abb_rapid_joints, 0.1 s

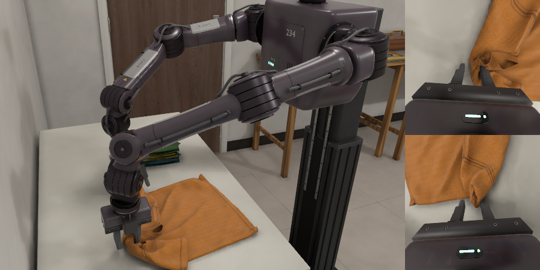R joints 81 23 -112 59 -59 28 43, 540 -115 31, -20 34 -92, 98 0 -21, 36. L joints 80 4 -120 32 -57 28 38, 638 110 28, 0 -17 -99, -100 0 0, 36. Torso joints 755. Base. Camera 774 839 685, -38 -81 -44, -91 42 1
T_ROB_R: MoveAbsJ [80.8,22.5,-111.7,59.0,-59.5,28.1,42.5], vmax, fine, tool0;
T_ROB_R: g_MoveTo 35.7;
T_ROB_L: MoveAbsJ [80.5,3.7,-120.4,31.6,-57.5,28.0,37.9], vmax, fine, tool0;
T_ROB_L: g_MoveTo 36.0;
Set_torso [755.1];
Set_base [0.0,0.0,0.0];

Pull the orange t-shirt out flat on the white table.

T_ROB_L: MoveAbsJ [80.7,4.5,-119.9,32.9,-57.5,27.2,38.0], vmax, fine, tool0;
Set_base [0.1,0.0,0.0];
